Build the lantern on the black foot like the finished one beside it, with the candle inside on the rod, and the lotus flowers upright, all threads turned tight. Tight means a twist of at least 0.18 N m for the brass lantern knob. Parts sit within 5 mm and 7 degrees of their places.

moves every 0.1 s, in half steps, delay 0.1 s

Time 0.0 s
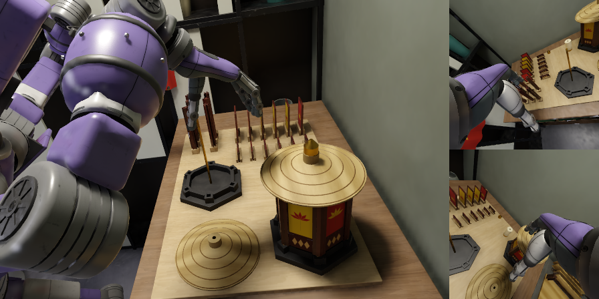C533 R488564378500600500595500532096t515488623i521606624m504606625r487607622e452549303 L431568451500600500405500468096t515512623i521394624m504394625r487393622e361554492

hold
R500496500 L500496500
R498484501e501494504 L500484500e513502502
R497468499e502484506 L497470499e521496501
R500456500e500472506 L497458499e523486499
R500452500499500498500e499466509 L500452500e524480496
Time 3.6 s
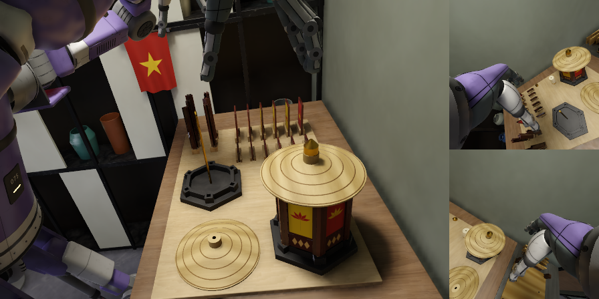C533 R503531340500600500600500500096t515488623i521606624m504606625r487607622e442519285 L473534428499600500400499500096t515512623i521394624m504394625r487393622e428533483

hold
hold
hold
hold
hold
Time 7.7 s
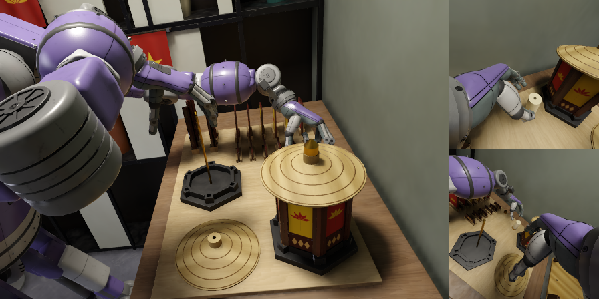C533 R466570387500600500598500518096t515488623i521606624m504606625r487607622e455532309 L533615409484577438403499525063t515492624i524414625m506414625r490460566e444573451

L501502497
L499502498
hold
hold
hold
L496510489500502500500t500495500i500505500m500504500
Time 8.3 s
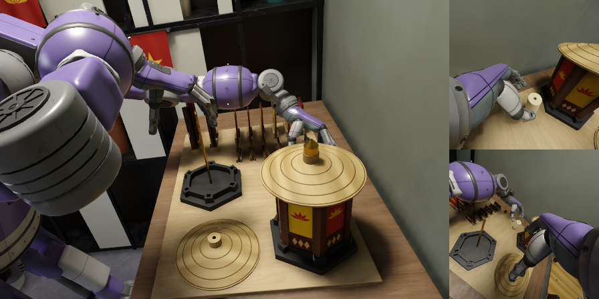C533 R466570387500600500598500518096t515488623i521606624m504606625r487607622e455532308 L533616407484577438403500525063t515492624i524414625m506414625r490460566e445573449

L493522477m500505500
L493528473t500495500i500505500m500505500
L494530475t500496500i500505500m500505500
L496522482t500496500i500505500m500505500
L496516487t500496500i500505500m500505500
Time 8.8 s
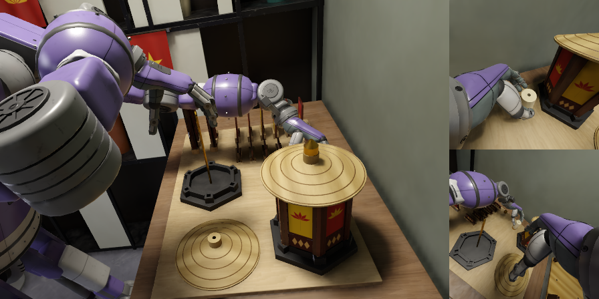C533 R466570387500600500598500518096t515488623i521606624m504606625r487607622e455532308 L532622402483577438403500525050t515486624i524421625m506420625r490460566e444576446

L498508494t500496500i500505500m500505500
Lt500496500i500505500m500505500
Lt500496500i500505500m500505500
Lt500496500i500505500m500505500
Lt500496500i500505500m500505500
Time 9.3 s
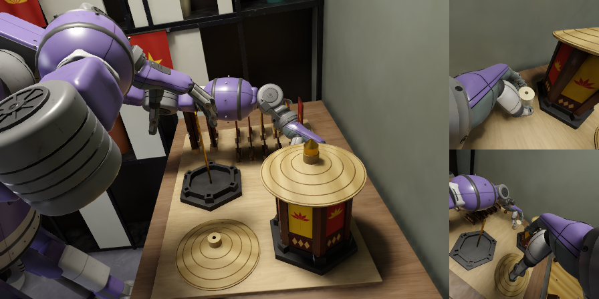C533 R466570387500600500598500518096t515488623i521606624m504606625r487607622e455532308 L532624401484577438403500525036t515480624i524429625m506429625r490460566e444577445

Lt500496500i500505500m500505500
Lt500499500i500505500m500505500
Lt500501500i500505500m501500500
Lt500498500i500501500m500501500
Lt500491498i500501499m500503498r500500499
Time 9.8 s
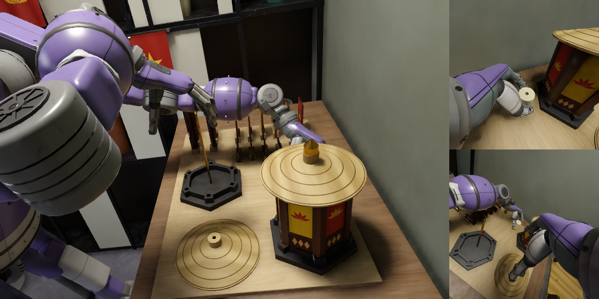C533 R466570387500600500598500518096t515488623i521606624m504606625r487607622e455532308 L532624401484577438403500525032t515480625i524435626m506432626r490460566e444577445

Lt501486498i499503499m500506498r500500497
Li499504499
Lt501490498i499505499m500506498r500500497
Lm500507498r500500497
hold
L502494499r500500497
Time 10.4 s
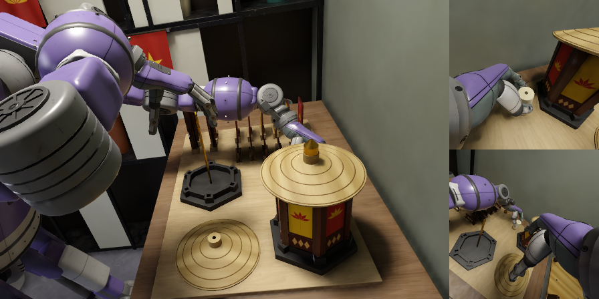C533 R466570387500600500598500518096t515488623i521606624m504606625r487607622e455532308 L532624401484577438403500525029t515477624i524434625m507432626r490460562e444577445

L499484498
L496462499500498500500r500499497
L489444504500496500500e484490549
L473426509500494500500t501489498r500499498
L454418513498492501500t501487497i499506498r500499498
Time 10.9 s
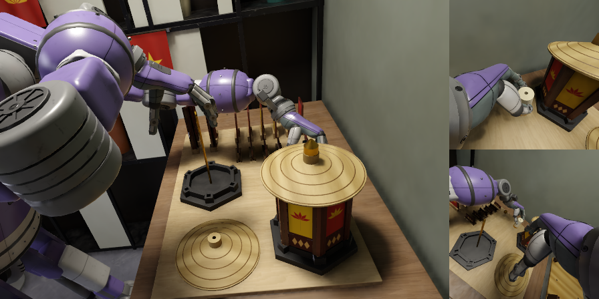C533 R466570387500600500598500518096t515488623i521606624m504606625r487607622e455532308 L530615401485577438403500523029t515477624i524434625m507432626r490459558e442576451

L436418517498492501500t501486497m499508497
L426414518498492501500t501485497i499507498r500499499
L424416518500492500500r500499499
L424414518500492500500
L424418518499492503500
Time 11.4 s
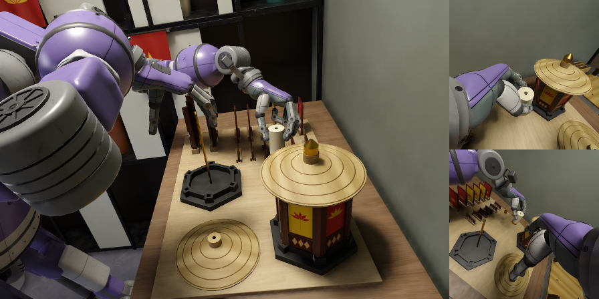C533 R466570387500600500598500518096t515488623i521606624m504606625r487607622e455532308 L513593406491577437401500515028t515477624i523435625m506433625r490457556e429572473

L420420520499492503500
L415424523498492501500e441454559
L411432525498492501500e436450556
L411436523498492501500e431448552
L407438524500492500500
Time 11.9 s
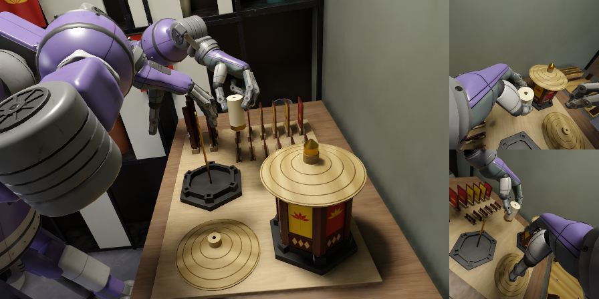C533 R466570387500600500598500518096t515488623i521606624m504606625r487607622e455532308 L491574412496576436400500507028t515477624i523435625m506433625r490457556e414561489

L411442523500492500500
L417452523501492502500
L436468517
L459484511498498501500
L481498506
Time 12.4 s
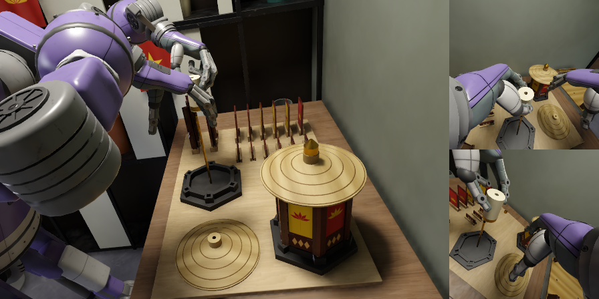C533 R466570387500600500598500518096t515488623i521606624m504606625r487607622e455532308 L470562417500577436400500500028t515477624i523435625m506433625r490457556e395546499

L494504502
hold
hold
hold
hold
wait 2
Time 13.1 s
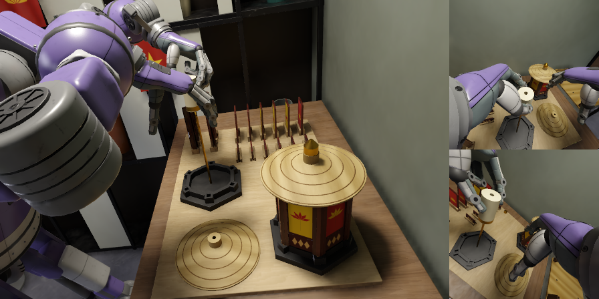C533 R466570387500600500598500518096t515488623i521606624m504606625r487607622e455532308 L469563417500576435400500500028t515477624i523435625m506433625r490457556e391544499

hold
L500502500504500501500
L500504500508500499500
L500506500508500499500
L500510500
L500512500502498499500
L500512500
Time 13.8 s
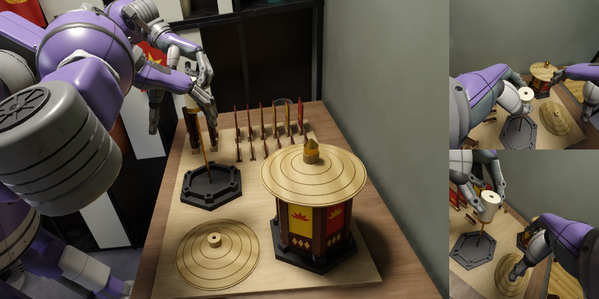C533 R466570387500600500598500518096t515488623i521606624m504606625r487607622e455532308 L469565417500579439400500499028t515477624i523435625m506433625r490457556e392545499

L500510500
L500510500t500490498i500504499m500506498
L500508500
hold
hold
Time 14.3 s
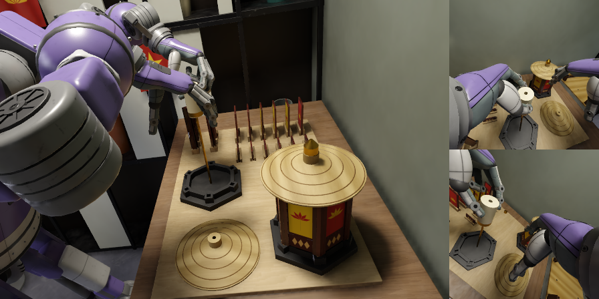C533 R466570387500600500598500518096t515488623i521606624m504606625r487607622e455532308 L469567417501579439400500499028t515477624i524435625m506432625r490457556e392545499

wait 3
L501504502
L501512502
L498530501501502502500
L498548501
L500570500
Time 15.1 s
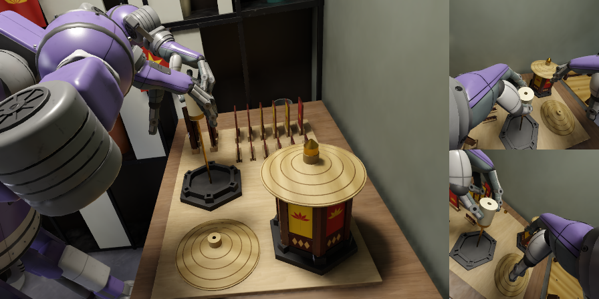C533 R466570387500600500598500518096t515488623i521606624m504606625r487607622e455532308 L469570417500579439400500499028t515477624i524435625m506432625r490457556e391545499

L500582500
L500592500
L500592500t501488498i499505499
L500594500t501487497i499506499m500507498
L500594500t501485496m500508497
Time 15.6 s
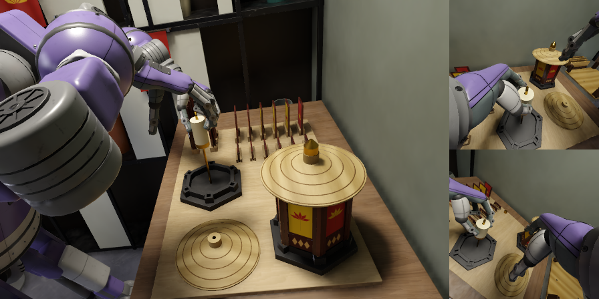C533 R466570387500600500598500518096t515488623i521606624m504606625r487607622e455532308 L469591417500579439400499500028t515477624i524435625m506432625r490457556e390549499

L500594500i499507498
L500590500
L498576501t502486497
L498558501
L500538500t502488498i499505499m500507498
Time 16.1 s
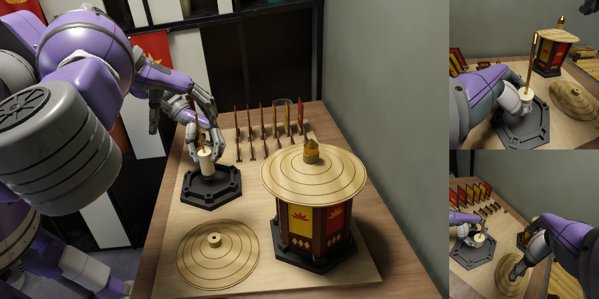C533 R466570387500600500598500518096t515488623i521606624m504606625r487607622e455532308 L469616417500579439400499500028t515477624i524435625m506433625r490457556e392560497

L502516499t501489498m500506498
L501506502t501490498i499504499
hold
hold
hold
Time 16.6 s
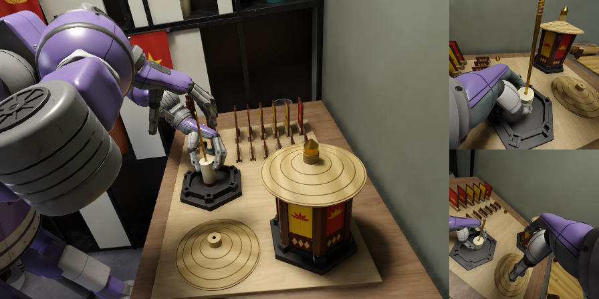C533 R466570387500600500598500518096t515488623i521606624m504606625r487607622e455532308 L469620417500579439400500500028t515477624i524435625m506432625r490457556e392562496

Lt501495499i500502499m500503499
Lt500499500i500500501m500501500
Lt500501500i500499500m500499500
Lt500501500i500498500m500498500
Lt500502500i500498500m500497500
Lt500503500i500497500m500497500
Lt500508500i500490500m500491500r500501504
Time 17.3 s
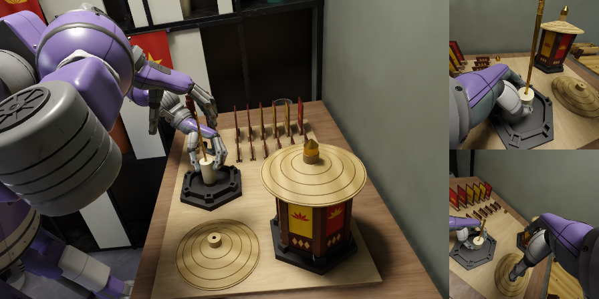C533 R466570387500600500598500518096t515488623i521606624m504606625r487607622e455532308 L469620418500579439400499500033t515479624i524432626m506430626r490457556e392562496

Lt500512500i500485500m500487500r500501505
Lt500511500i500485500m500487500r500501505
Lr500501505
Lr500501505
Lr500501504
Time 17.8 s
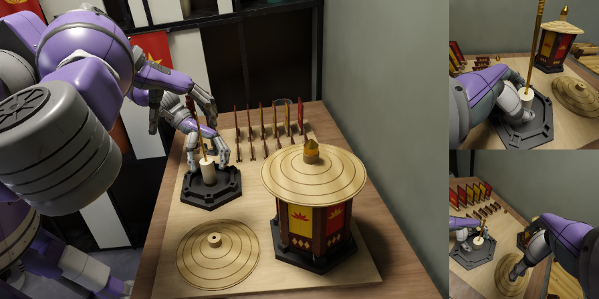C533 R466570387500600500598500518096t515488623i521606624m504606625r487607622e455532308 L469620418500579439400499500061t515492624i524416626m506415626r490458561e392562496

Lr500501503
hold
Lt500499500
hold
L501496502
L501488508
L500472519
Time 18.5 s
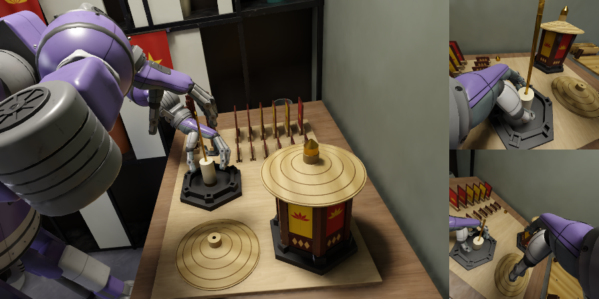C533 R466570387500600500598500518096t515488623i521606624m504606625r487607622e455532308 L469619418500579439400499500063t515492624i524415626m506414626r490460566e392561497

L500454532504502501500
L498436539513504500500
L497422543521506500500
L495414544527508500500
L495412542532508500500
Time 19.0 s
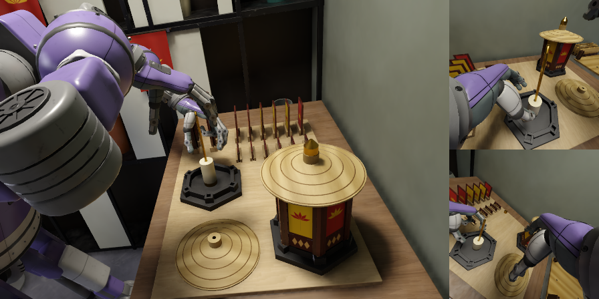C533 R466570387500600500598500518096t515488623i521606624m504606625r487607622e455532308 L469607426499584446400500502063t515492624i524415626m506414626r490460566e389549499

L494414540534510500500
L494410540535510497500
L494412540535510497500
L494410540537510497500
L495418537535510497500
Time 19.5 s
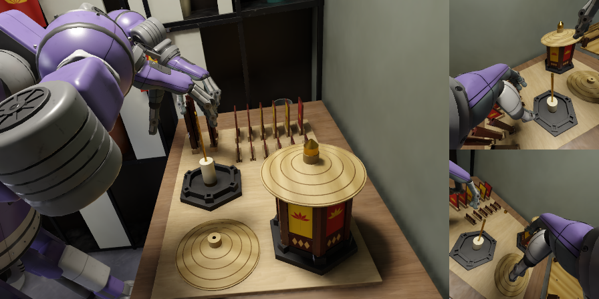C533 R466570387500600500598500518096t515488623i521606624m504606625r487607622e455532308 L467584438497597474400500510063t515492624i524415626m506414626r490460566e385539500

L497426535530508496500
L497442528524506496500
L497464518516504499500
L499482509
hold
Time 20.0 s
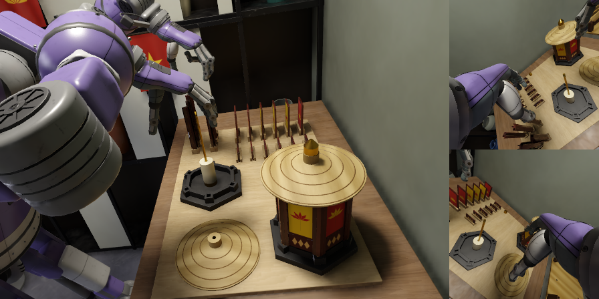C533 R466570387500600500598500518096t515488623i521606624m504606625r487607622e455532308 L466567447500600499401500516063t515492624i524415626m506414626r490460566e388541500

hold
L500500500
hold
B498502500
B492509500
B485517500
B479524500
